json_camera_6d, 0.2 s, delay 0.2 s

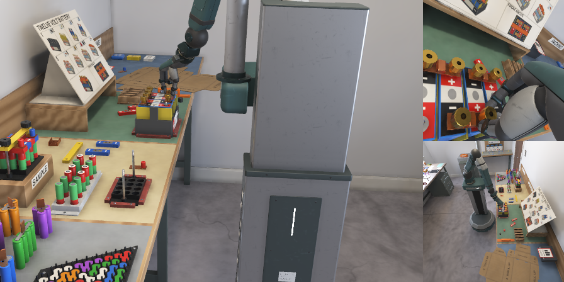R -149 -176 1704, -4 92 39, -73 -29 62, 7, tips 13 31 124, 17 62 125, 7 45 74. Base. Camera 1431, 4 -93 -37
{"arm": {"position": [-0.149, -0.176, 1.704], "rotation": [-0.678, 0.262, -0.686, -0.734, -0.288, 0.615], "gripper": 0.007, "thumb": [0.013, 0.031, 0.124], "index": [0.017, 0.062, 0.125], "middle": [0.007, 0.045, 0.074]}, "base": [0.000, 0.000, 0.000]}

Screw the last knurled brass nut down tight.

{"arm": {"position": [-0.149, -0.176, 1.704], "rotation": [-0.680, 0.263, -0.685, -0.733, -0.288, 0.617], "gripper": 0.015, "thumb": [0.016, 0.026, 0.124], "index": [0.014, 0.067, 0.125], "middle": [0.007, 0.045, 0.073]}, "base": [0.000, 0.000, 0.000]}
